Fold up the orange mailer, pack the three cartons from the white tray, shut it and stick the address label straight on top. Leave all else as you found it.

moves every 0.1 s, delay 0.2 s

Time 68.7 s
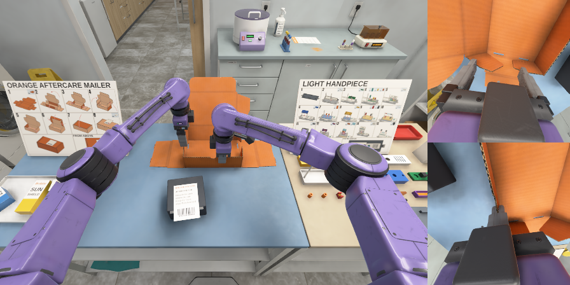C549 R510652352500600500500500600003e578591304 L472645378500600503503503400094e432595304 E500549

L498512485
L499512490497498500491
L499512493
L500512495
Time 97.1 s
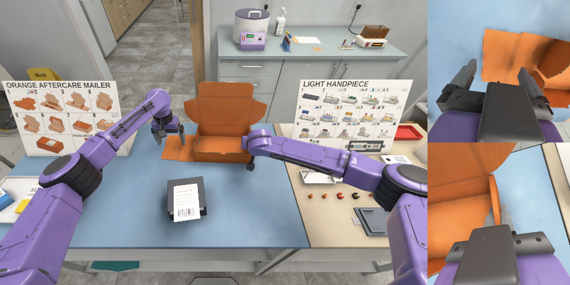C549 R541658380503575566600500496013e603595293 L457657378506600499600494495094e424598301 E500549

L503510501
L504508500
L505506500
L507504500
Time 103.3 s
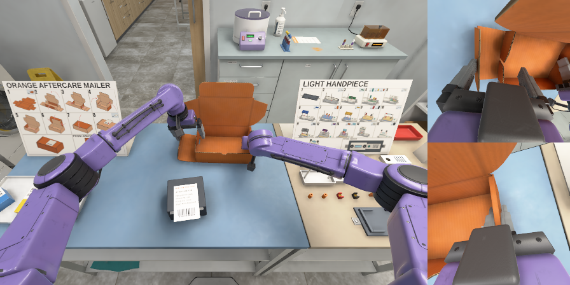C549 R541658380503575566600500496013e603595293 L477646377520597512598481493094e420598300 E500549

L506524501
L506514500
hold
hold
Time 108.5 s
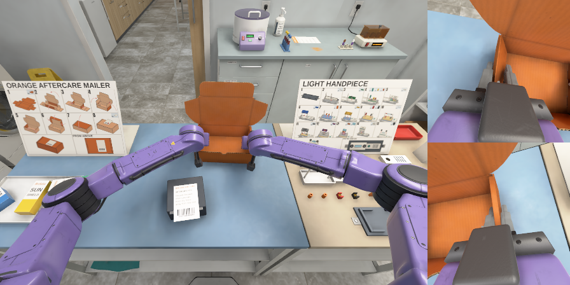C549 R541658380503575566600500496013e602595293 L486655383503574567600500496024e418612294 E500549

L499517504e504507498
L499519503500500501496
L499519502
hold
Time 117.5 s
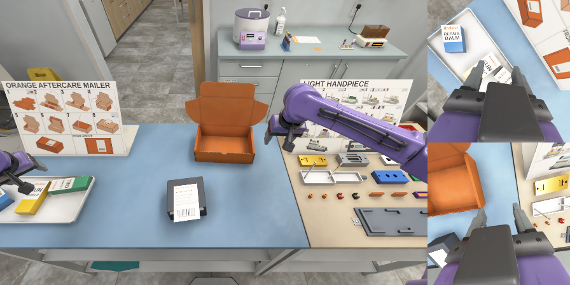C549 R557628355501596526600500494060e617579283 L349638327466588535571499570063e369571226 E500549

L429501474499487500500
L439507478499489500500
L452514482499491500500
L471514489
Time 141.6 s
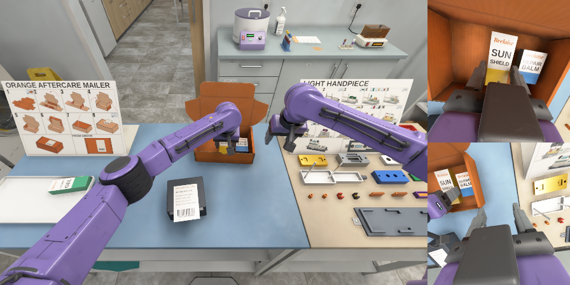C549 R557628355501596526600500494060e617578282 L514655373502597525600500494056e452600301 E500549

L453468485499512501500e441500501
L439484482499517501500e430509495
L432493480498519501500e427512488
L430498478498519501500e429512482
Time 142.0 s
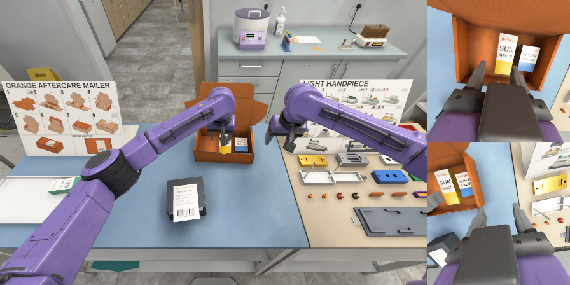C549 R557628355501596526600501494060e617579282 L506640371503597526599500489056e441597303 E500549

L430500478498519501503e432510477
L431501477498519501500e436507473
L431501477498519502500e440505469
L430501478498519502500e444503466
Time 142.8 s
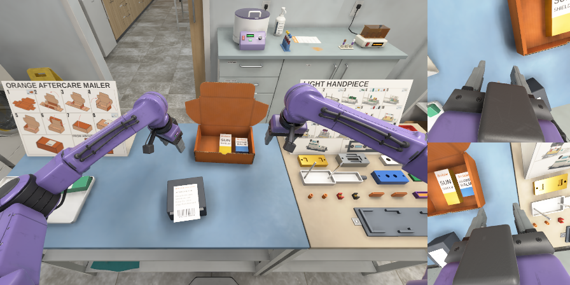C549 R557628355501596526600500494060e617579282 L463638358511597521586502449059e399602288 E500549

L430501478498519501500
L430501478498519501500
L430500478499519501500
L431500478499519501500
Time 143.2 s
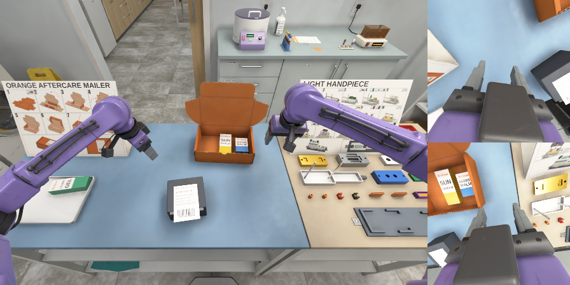C549 R557628355501596526600500494060e617579282 L440638351514598517573502432059e384599274 E500549

L431500478499519501503
L430500478499519501500
L430500478499519501500
L430500478499519501500
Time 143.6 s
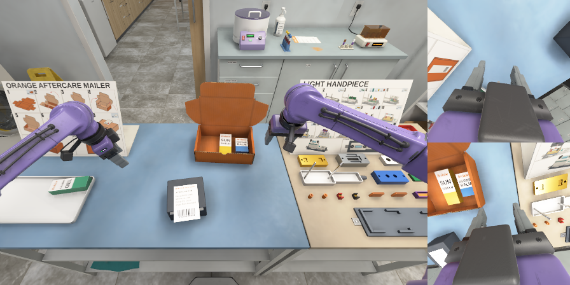C549 R557628355501596526600500494060e617579282 L418639344516598513557501418062e375593260 E500549

L430500478499519501500
L430500478499519502500
L432501479499518502500
L440505481499516501500
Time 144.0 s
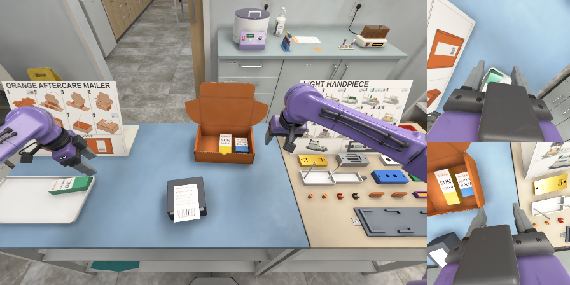C549 R557628355501596526600500494060e617579282 L392639335517598507535501406062e370586248 E500549

L452510485499513501500
L470510490
L484507495
hold
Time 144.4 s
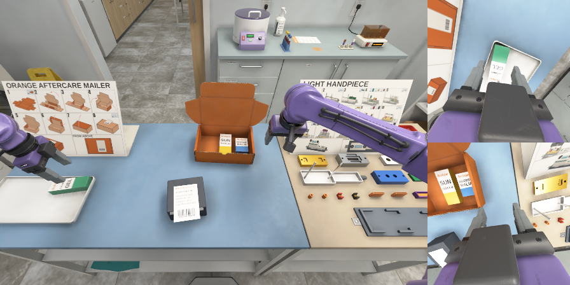C549 R557628355501596526600500494060e617579282 L374641330518598503518500402062e369584244 E500549

hold
hold
hold
hold
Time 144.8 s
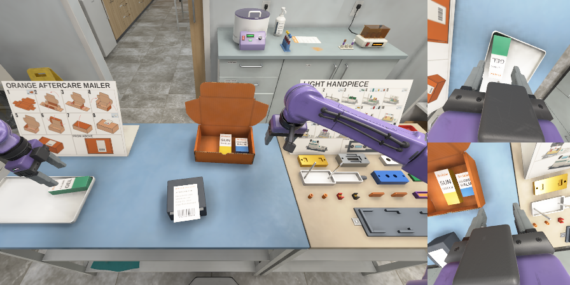C549 R557628355501596526600500494060e617579282 L371642329517599503517500401062e369584244 E500549

hold
L502500501
hold
hold
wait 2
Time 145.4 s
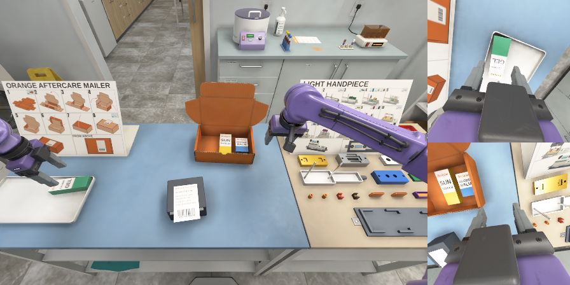C549 R557628355501596526600500494060e617579282 L371642329517599503517500401062e369584244 E500549

L501515500
L502529500
L502538500
L501535500
L500528500
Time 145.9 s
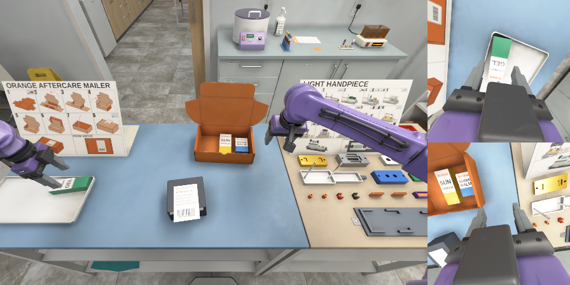C549 R557628355501596526600500494060e617579282 L372647329517599503517500401062e369584244 E500549

L500521500
L500513499
hold
hold
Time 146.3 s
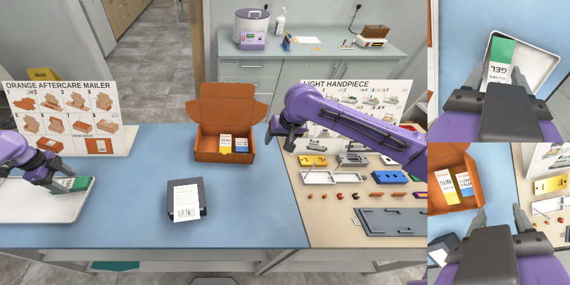C549 R557628355501596526600500494060e617579282 L372657329517598502517500401062e370587246 E500549

L500501500500500500460
L500500500500500500460
L500500500500500500460
L500500500500500500490
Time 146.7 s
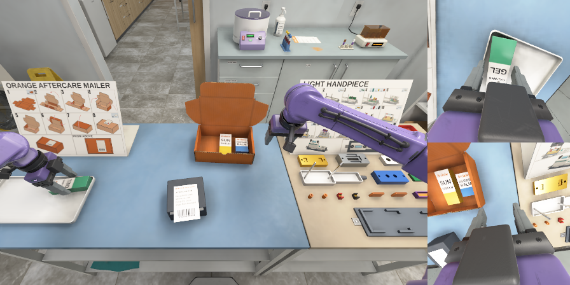C549 R557628355501596526600500494060e617579282 L372657329517599503517500401048e370587245 E500549

L500500500500500500490
L500500500500500500490
L501498500
L502488501
L504475501
L506458502
L511446503
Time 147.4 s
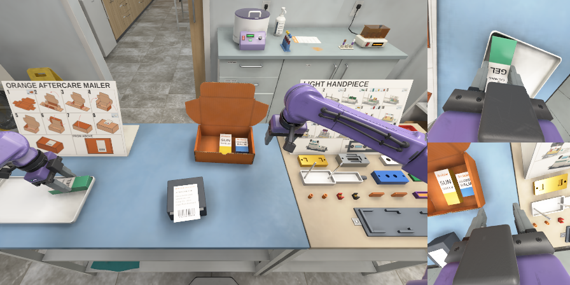C549 R557628355501596526600500494060e617579282 L372656329517599503517500401044e370586245 E500549

L521441503500498500500
L533445503500494500500
L548459502499489500500
L560475501499484499500
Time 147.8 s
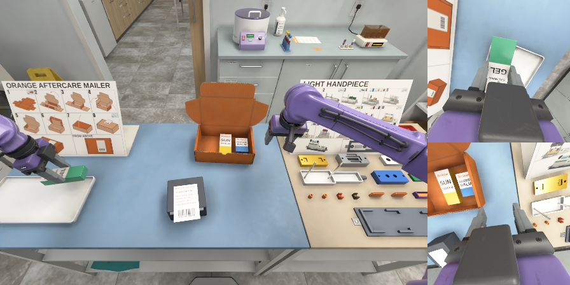C549 R557628355501596526600500494060e617579282 L376640330517599503518500402044e369584244 E500549

L569488500499481499500
L572496500500480499500e503506510
L573499500500479499500e505510517
L573500500500479499500
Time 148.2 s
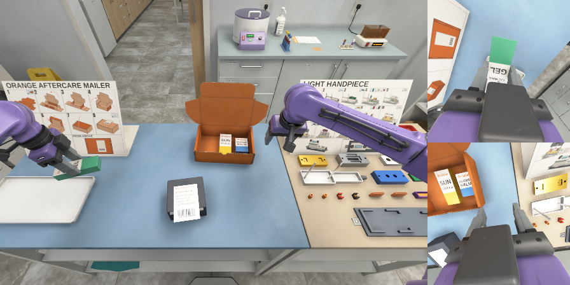C549 R557628355501596526600500494060e617579282 L398631331515599506538500407044e369583246 E500549

L573499500500479499500
L573499501500480500500
L572499506500480500500
L570499512500479500500e522515548
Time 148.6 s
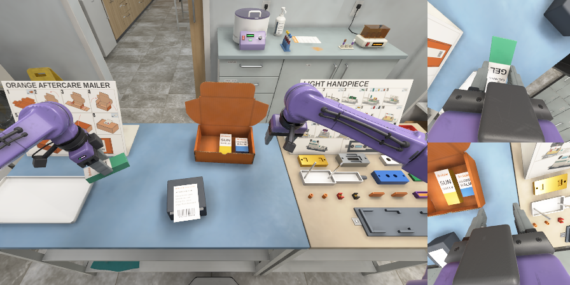C549 R557628355501596526600500494060e617578282 L421631331514599510558500419044e372587254 E500549

L567499522500479500500e529516554
L564500530500479500500
L562500537500479499500
L560499541501479500500
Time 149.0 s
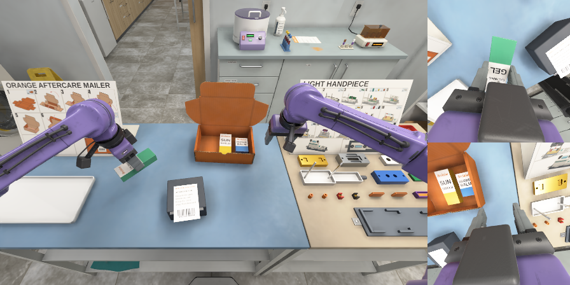C549 R557628355501596526600500494060e617578282 L441631336511599512573500432044e377590266 E500549

L559499543501479500500e551500552
L558499543501479500500e556500548
L558499543501480500500e558499542
R498501502500500500488 L558499543501480500500e563496538
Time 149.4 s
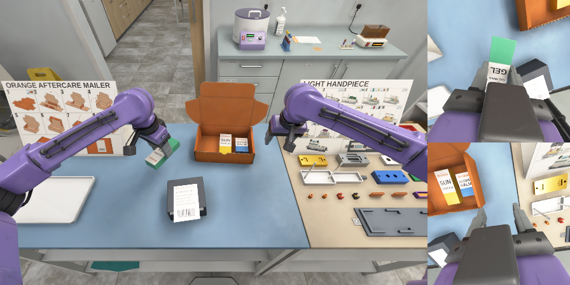C549 R557628355501596526600500494060e617578282 L460631349508599514587500451044e392591285 E500549

R487510510502500500500 L558499543501479500500e568493534
R475520520505500499482 L558500543501479500500e571490528
R465527527507500499500 L557501543501479499500e576489523
R462529530508500499494 L554504542502480499500e578490516
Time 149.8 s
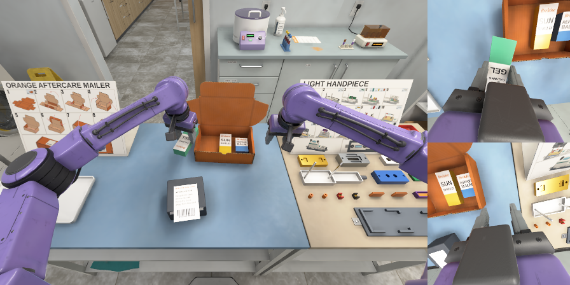C549 R555629357501596527600500494038e616579283 L479631363504599515596500472044e412591298 E500549

R465526527508500500500 L541514532502485499500e563496509
R471521522507500500500 L528524520e543505503
R481514514 L513523509
R488506507 L504514504501499500500
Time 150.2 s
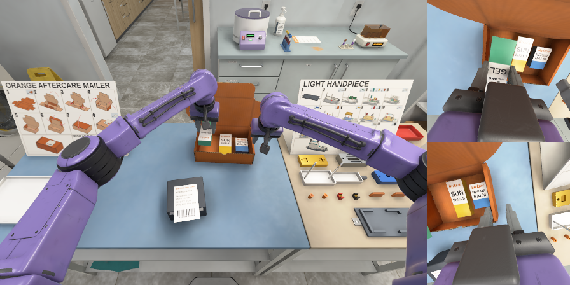C549 R544638365502594534600500494032e607583290 L496634375501599516600500492044e437587304 E500549

hold
hold
hold
hold
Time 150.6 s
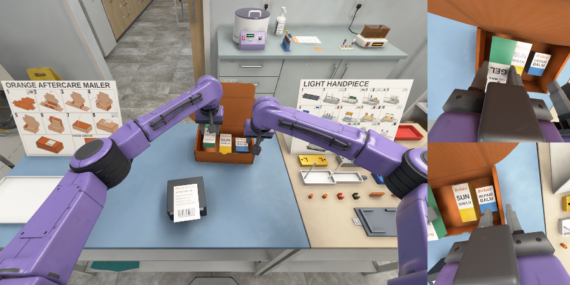C549 R540641368503593537600500494032e603584294 L498638376501599517600500494044e442589304 E500549

R501513504 L500517501
R501525508 L500533501
R501534510 L500543501
R501532510500499500484e494515502 L500540502e506519497
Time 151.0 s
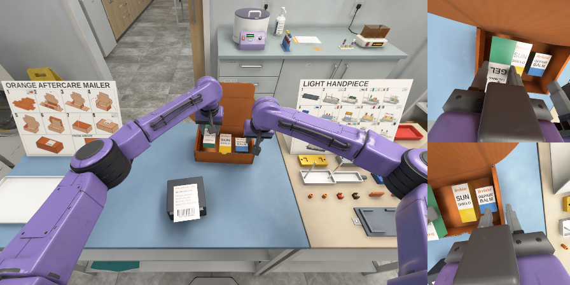C549 R540642369502593537600500494032e603585294 L498641377501599517600500494044e442589305 E500549

R501522506 L501532502
R501511503501500500476 L500525501
R500506500 L500518500
L499513501500499500510
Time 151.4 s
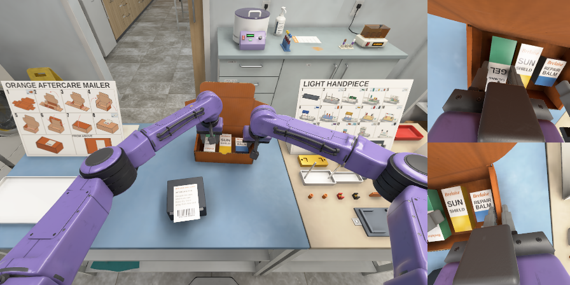C549 R541651372502593537600500495013e601589295 L498653377501599517600500494044e444595303 E500549

R500507500 L500508501500500500506
hold
hold
hold
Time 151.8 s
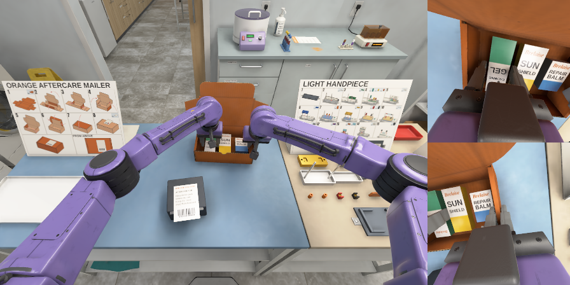C549 R541651372502592538600500494012e601589295 L498658378501599517600500494050e445597303 E500549

L500501501
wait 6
L500501502
hold
hold
hold
L500498501
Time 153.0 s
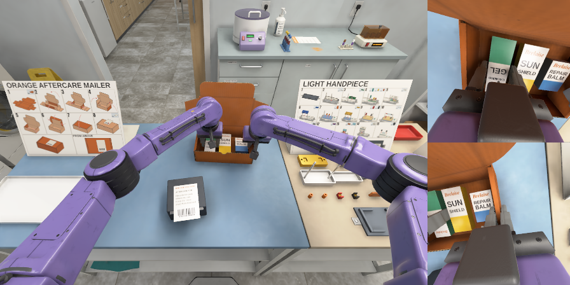C549 R541651372502592538600500494012e601589295 L498658378501599517600500494050e445597303 E500549

L500493501
L500483501
L499473501
L497458501e491484503
L493449501501500499492e485482504
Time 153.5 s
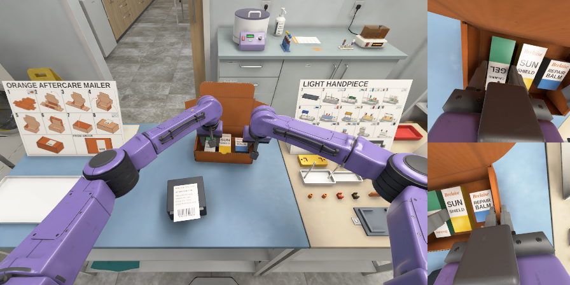C549 R541651372502592538600500494012e601589295 L498656378501599517600500494050e445596304 E500549

L485454500506504498500e465488501
L477468498511508496493e446498496
L468482496516511495500e432507490
L463490496518512494493e429513483
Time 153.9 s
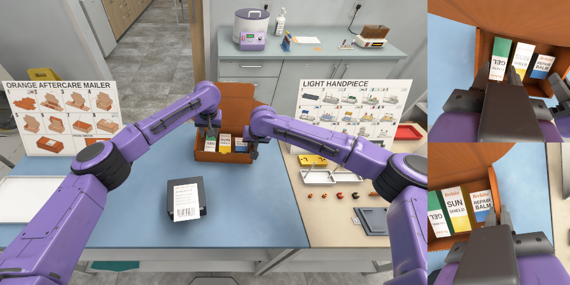C549 R541651372502592538600500494012e600589295 L496641378502598519600499493042e440591305 E500549

L463493499518513493500
L465493504518513493493
L468490511519513493500
L471488518519513493492
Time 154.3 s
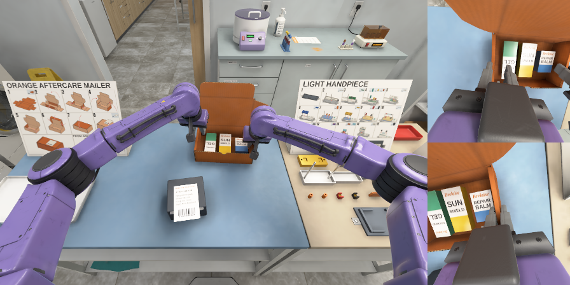C549 R541651373502592538600500494012e601590295 L486636376511592537598496480028e418594300 E500549

L474485526519513494500e471510481
L477483532519513494495e479510484
L478482536520513494500e484509487
L479481538520512493493e488508489
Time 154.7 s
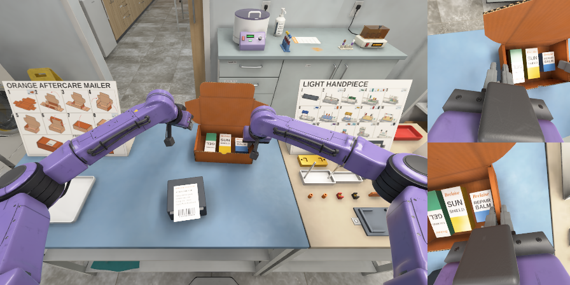C549 R541651373502592538600500494012e601590295 L476632381525581553594494465013e404597293 E500549

L480482537519512493500e492508492
L483484536518511494500e497508495
L495495532513508496500
L508506528
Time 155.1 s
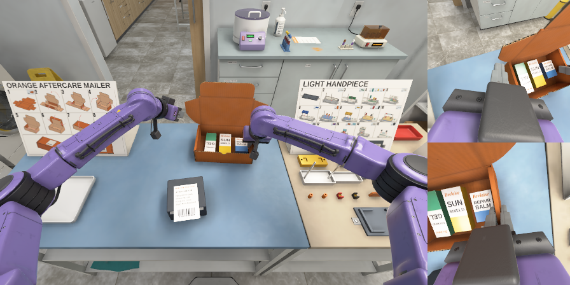C549 R541651372502592538600500494012e601589295 L469626392538567564587497451000e400600290 E500549

L519510516
L521509503
L517504492
L512502486
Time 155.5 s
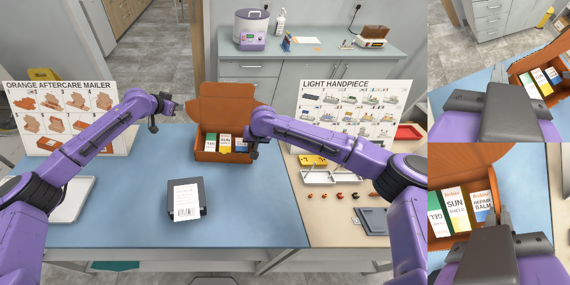C549 R541651372502592538600500494012e601589295 L469625401545558568583500444000e403602291 E500549

L510502483e493504494
L511502482e493504494
L513502482e494505494
L515502482
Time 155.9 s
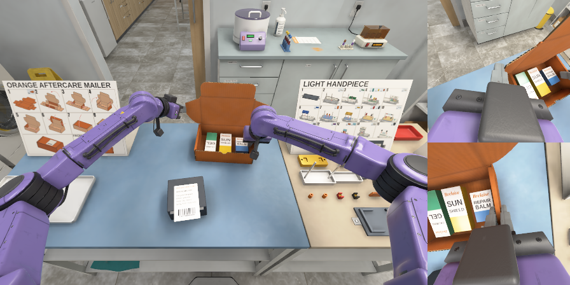C549 R541651373503592538600500494012e601589295 L473626398545557569584501445000e403602291 E500549

L516502484
L517502486
L518502489501502498500
L519502491502502497500
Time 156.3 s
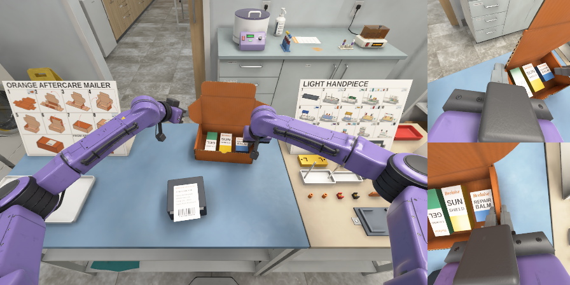C549 R541651372503592538600500494012e601589295 L476625392545557569584501445000e400603289 E500549

L521503492504499496500
L524503492506494496500
L527503495507489496500e515521500
L528502498507485496500e523526502
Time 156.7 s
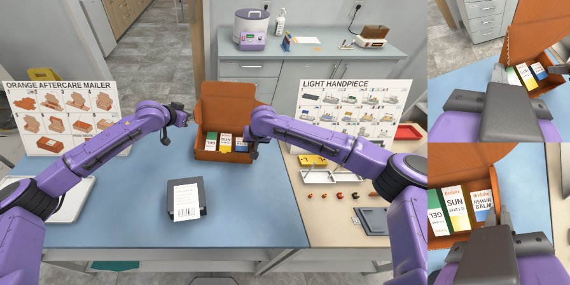C549 R541651373503592538600500494012e601589295 L482625388547554570583500445000e400604288 E500549

L528501503508483496500
L527501507508482496500
L525501511509481496500
L522501514509481496500
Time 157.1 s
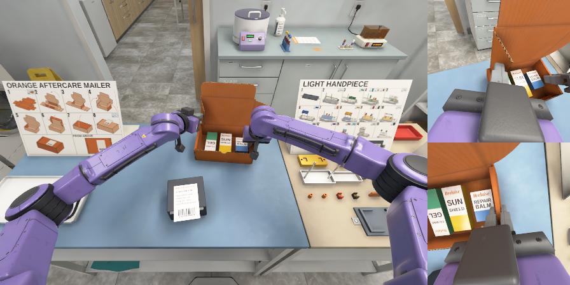C549 R541651372502592538600500494012e601589295 L489626387538546580590501457000e406612289 E500549

L518501518507483497500e540511510
L515500522505485498500e536499514
L511501524503486500500e532488517
L509501525501488500500e529483517
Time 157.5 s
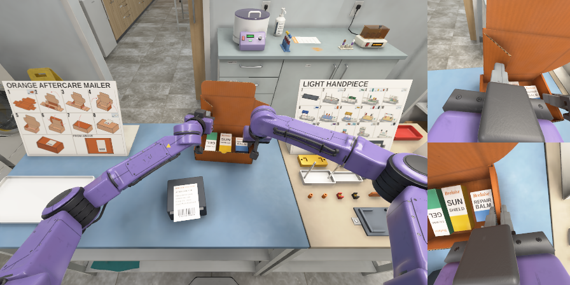C549 R541651372502592538600500494012e601589295 L496626391522537590597500476000e419618291 E500549

L506502523501491500500e523483514
L503503521e516485511
L502503515
hold
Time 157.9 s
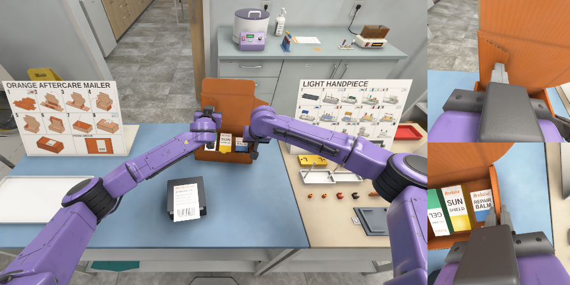C549 R541651372502592538600500494012e600589295 L500626399509534593600500491000e429613297 E500549

hold
hold
hold
L496500485496503501500e481493500
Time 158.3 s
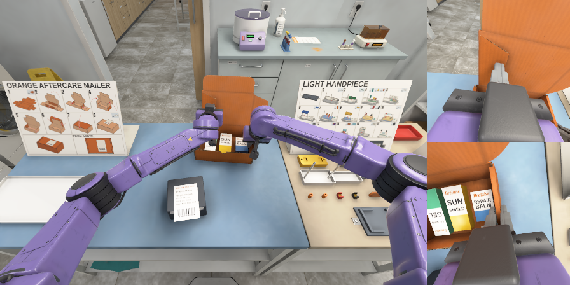C549 R541651373502592538600500494012e601589295 L500626401508534594600500492000e430612298 E500549

L492499468491506501500e466490497
L488499459486507502500e461490495
R499507500500500500510 L487501460483507502500
R499506500 L488501465481506503500
R500500501500500500507 L488502470479504504510
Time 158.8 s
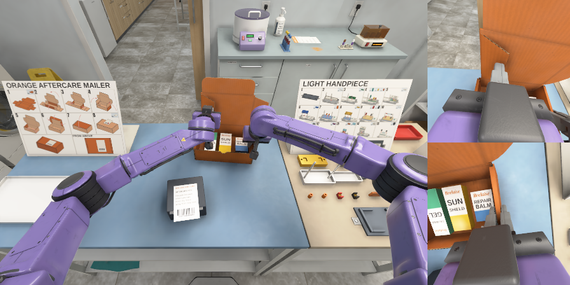C549 R541651372502592538600500494012e600589295 L498626394512540591599500487000e422610297 E500549

R500493500 L487507475478501504509
R500486498 L485515480477499504511
R500472494 L485521484476497504500e504496503
R501460491501499500495 L484523486475496504507e506497503
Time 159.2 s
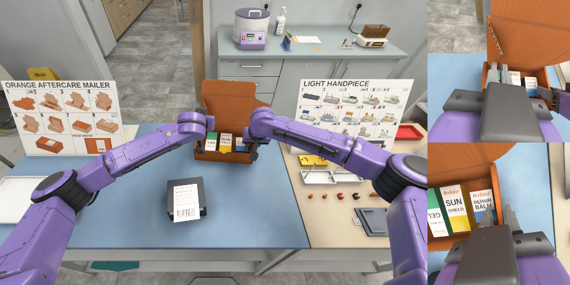C549 R541652372502593537600500494030e600589294 L494626383514559579598500482008e416606295 E500549

R509459488505495501500 L486524486475496504500e509498504
R519465489510491502495 L486523485476495503508e509497504
R526473495515488503500 L486523485476495503500e510496505
R528477503517486503495 L487523486477495504500e512497505
